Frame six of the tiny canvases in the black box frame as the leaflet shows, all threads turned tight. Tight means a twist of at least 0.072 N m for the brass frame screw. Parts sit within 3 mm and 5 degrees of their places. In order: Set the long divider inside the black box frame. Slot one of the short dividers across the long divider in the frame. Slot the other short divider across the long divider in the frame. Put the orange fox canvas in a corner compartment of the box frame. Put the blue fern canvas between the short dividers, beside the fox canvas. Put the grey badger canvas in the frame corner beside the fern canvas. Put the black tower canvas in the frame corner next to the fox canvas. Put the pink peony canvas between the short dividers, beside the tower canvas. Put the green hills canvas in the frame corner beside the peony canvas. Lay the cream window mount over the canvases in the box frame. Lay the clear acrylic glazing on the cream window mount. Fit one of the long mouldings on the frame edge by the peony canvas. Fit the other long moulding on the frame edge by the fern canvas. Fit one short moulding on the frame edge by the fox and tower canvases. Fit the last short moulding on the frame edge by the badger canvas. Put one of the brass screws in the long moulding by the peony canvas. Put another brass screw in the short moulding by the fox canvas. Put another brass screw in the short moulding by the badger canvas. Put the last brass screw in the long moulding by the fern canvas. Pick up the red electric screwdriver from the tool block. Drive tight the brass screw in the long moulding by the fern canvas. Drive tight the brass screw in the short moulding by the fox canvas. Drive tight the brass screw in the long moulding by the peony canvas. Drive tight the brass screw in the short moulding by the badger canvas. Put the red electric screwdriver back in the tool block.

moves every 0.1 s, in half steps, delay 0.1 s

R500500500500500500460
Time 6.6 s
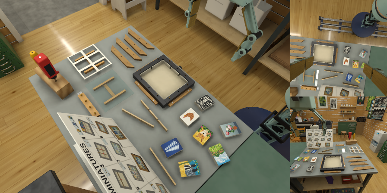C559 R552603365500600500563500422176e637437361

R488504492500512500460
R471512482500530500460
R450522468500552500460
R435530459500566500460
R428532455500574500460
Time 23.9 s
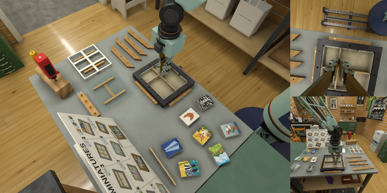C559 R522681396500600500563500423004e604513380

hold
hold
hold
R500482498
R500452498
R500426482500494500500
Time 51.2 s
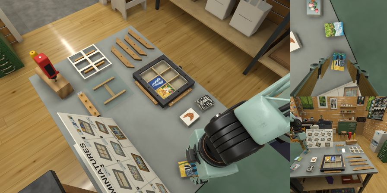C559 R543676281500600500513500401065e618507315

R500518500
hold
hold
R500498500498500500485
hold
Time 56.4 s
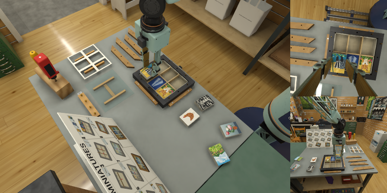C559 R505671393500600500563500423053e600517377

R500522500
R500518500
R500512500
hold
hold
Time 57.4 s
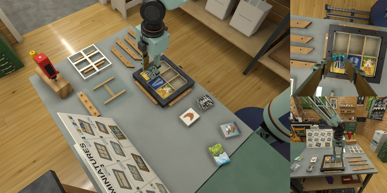C559 R505676393499600499563500422053e598519378

hold
hold
R502482500
R507454496
R531442483
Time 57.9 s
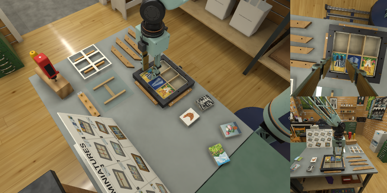C559 R505675393500600499563500422059e598519378

R563456463500504498509
R588478447502506498500
R598490443502506498500
R603496440500506498500
R603498440
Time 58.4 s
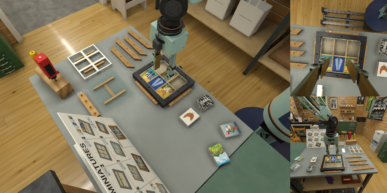C559 R522666383499600500560501420068e612505371

R605498439497506497500
R603500440499506496500
R603500440499506494500
R603500438499506494500
R600504442497506495500
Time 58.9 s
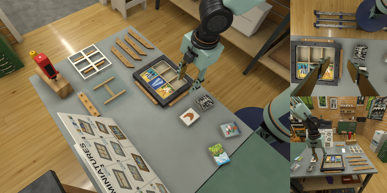C559 R549666367498600501556502417068e629493363

R598506445497506497500
R574524456
R545542473497502495500
R516542490
R505520497
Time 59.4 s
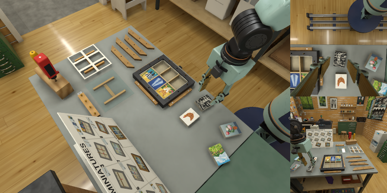C559 R570670355498600501553502415068e637488356

hold
hold
hold
hold
R498520500500502500496
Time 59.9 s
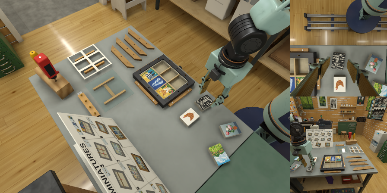C559 R570673355500600499552499415068e635489357

R498538500
R498544498502502500500
R502532500
R502518500
hold
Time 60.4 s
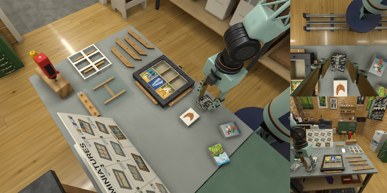C559 R570680355501600500551500414064e628493356

hold
hold
R500500500498500500485
hold
R500500500500500500500
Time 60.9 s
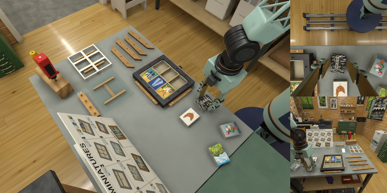C559 R570681355500600500551500414064e628493356

hold
hold
hold
R500500500500500500493
hold
R500500500500500500504
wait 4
R498466500500502500500
R497434503500508500500
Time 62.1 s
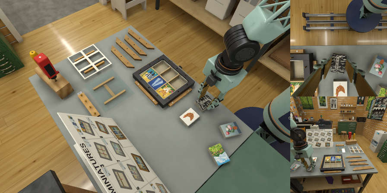C559 R570681355500600500551500414053e628493356

R492422510500530500500
R479438515500552500500
R472456521500570498500
R468472524500582498500
R467488526500588498500
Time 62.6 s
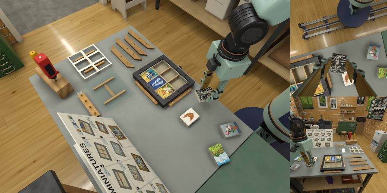C559 R567665358499600499520500402053e639487358

R465494528502590500500
R467498528502588500500
R467500526502588502500
R467500526500588502500
R467500526500590502500
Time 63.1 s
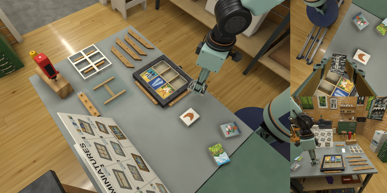C559 R558663365501600499443500418053e635489362

R467500526500590500500
R467500526502588500500
R467500528502588502500
R467500526502590502500
R467500526502590502500
